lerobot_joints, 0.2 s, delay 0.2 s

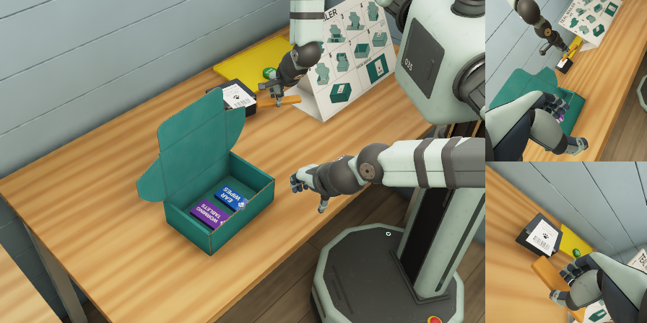R joints 123 3 28 124 61 -9 97, 378 -254 136, -1 0 -100, 2 -100 0, 24, tips 13 20 104, 18 56 105, 3 56 105, -10 56 102. L joints 131 55 32 121 21 -18 -99, 415 174 198, 1 -4 -100, -26 96 -4, 55, tips 12 -6 104, 18 -73 105, 3 -73 105, -10 -73 102. Torso joints 779. Base. Camera 711 843 1010, -15 -70 -70, -98 21 0
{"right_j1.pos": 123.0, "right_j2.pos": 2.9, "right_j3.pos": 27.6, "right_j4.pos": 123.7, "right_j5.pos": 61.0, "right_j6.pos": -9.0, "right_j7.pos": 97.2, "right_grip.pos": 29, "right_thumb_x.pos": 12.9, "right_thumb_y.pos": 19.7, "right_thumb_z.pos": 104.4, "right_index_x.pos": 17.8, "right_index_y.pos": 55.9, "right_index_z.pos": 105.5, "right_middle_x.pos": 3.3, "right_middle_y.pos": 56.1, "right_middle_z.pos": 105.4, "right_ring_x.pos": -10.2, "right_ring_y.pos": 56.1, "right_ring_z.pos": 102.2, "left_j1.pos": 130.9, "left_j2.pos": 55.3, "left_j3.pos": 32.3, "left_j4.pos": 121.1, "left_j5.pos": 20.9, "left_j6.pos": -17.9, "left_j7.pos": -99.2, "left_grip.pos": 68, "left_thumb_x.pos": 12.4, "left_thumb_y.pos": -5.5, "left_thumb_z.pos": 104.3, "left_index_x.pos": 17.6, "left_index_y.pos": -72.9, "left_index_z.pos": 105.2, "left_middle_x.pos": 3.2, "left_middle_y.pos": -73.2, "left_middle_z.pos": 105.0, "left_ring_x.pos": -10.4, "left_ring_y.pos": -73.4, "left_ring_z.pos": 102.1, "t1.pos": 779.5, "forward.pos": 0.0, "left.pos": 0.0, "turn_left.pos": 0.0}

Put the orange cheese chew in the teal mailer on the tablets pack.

{"right_j1.pos": 123.3, "right_j2.pos": -9.7, "right_j3.pos": 34.2, "right_j4.pos": 120.7, "right_j5.pos": 58.4, "right_j6.pos": 5.0, "right_j7.pos": 74.6, "right_grip.pos": 11, "right_thumb_x.pos": 12.7, "right_thumb_y.pos": 36.1, "right_thumb_z.pos": 100.3, "right_index_x.pos": 17.4, "right_index_y.pos": 45.5, "right_index_z.pos": 102.5, "right_middle_x.pos": 3.5, "right_middle_y.pos": 52.0, "right_middle_z.pos": 103.9, "right_ring_x.pos": -9.9, "right_ring_y.pos": 54.7, "right_ring_z.pos": 101.5, "left_j1.pos": 130.7, "left_j2.pos": 55.3, "left_j3.pos": 32.3, "left_j4.pos": 121.0, "left_j5.pos": 20.8, "left_j6.pos": -17.8, "left_j7.pos": -99.3, "left_grip.pos": 68, "left_thumb_x.pos": 12.1, "left_thumb_y.pos": -5.5, "left_thumb_z.pos": 104.2, "left_index_x.pos": 17.3, "left_index_y.pos": -73.0, "left_index_z.pos": 105.1, "left_middle_x.pos": 3.2, "left_middle_y.pos": -73.4, "left_middle_z.pos": 105.0, "left_ring_x.pos": -10.3, "left_ring_y.pos": -73.2, "left_ring_z.pos": 102.1, "t1.pos": 780.2, "forward.pos": 0.1, "left.pos": 0.1, "turn_left.pos": 0.0}
